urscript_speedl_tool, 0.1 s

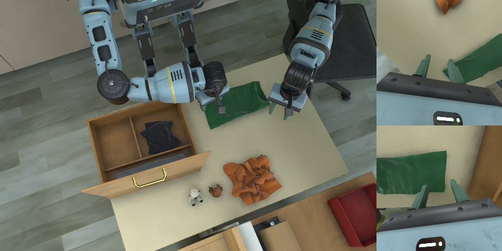R 94 1143 497, 2 100 -2, -86 0 -51, 54. L 330 1100 443, -4 98 -20, -90 5 43, 43. Base. Camera 2017, 1 94 34, 100 -1 0

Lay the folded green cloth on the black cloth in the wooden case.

speedl(in_tool([0.021, 0.010, 0.095, 0.05, -0.04, 0.58]), a=5) # right
rq_move(129) # right
speedl(in_tool([0.082, -0.030, 0.031, -0.01, 0.04, -0.48]), a=5) # left
rq_move(153) # left
set_base([0.000, 0.000, 0.00])
